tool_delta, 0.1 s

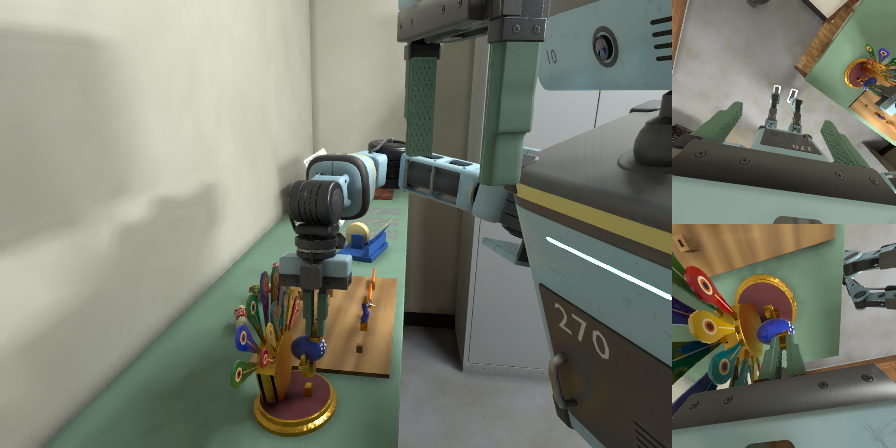R -38 373 659, -3 99 -15, 98 0 -18, 8. L 79 39 305, 0 100 0, -20 0 98, 110. Base. Camera 525, 0 28 96, 100 1 0

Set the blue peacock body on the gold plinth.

R501500509500500500492 L499500500
